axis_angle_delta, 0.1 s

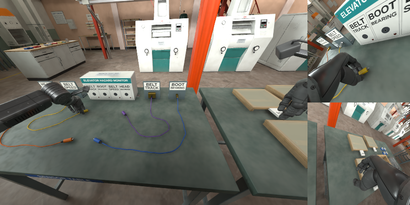R 469 -293 199, 1 2 -100, 84 -54 0, 26, tips 15 26 124, 21 67 125, 4 67 125, -12 68 122, -28 70 109. L 505 568 16, 4 0 -100, -71 -70 -3, 10, tips 15 -32 125, 21 -58 125, 4 -56 125, -13 -52 122, -28 -54 109. Base. Head 14 29. Camera 162 22 420, 76 21 -61, 24 -97 -4

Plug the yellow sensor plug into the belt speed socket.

right position: 0.0 0.0 0.0; gripper: 2.6; thumb: 0.0 0.0 0.0; index: 0.0 0.0 0.0; middle: 0.0 0.0 0.0; ring: 0.0 0.1 0.0; little: 0.0 0.0 0.0
left position: 0.0 0.1 -0.2; rotation: 0.68 0.72 0.14 0.2; gripper: 0.0; thumb: 0.3 -2.8 -1.0; index: -0.1 1.5 -0.5; middle: 0.0 0.6 -0.3; ring: 0.0 0.2 0.0; little: 0.0 0.1 0.0
base: 0.0 0.0 0.0
